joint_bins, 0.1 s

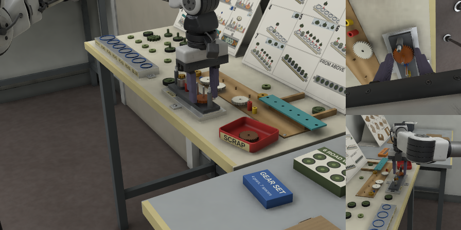R joints -56 97 92 112 84 86 18, 701 0 43, 0 0 -100, -96 -29 0, 44. Torso joints 566. Camera 478 -1053 508, 13 89 -43, 98 -17 -6

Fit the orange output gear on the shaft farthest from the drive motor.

128 128 128 128 128 128 128 115 128
